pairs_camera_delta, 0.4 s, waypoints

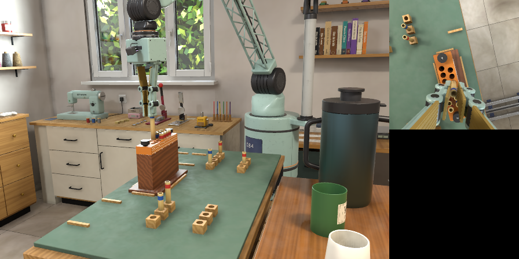R -157 -69 1183, 3 98 20, -74 -12 66, 14. Base. Camera 453, -3 -98 -20

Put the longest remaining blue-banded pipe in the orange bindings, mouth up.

position x=+2 y=+63 z=+13 rotation rx=-0.2 ry=-0.4 rz=-0.2 grip=-7 | base forward=+0 left=+0 turn_left=+0.0
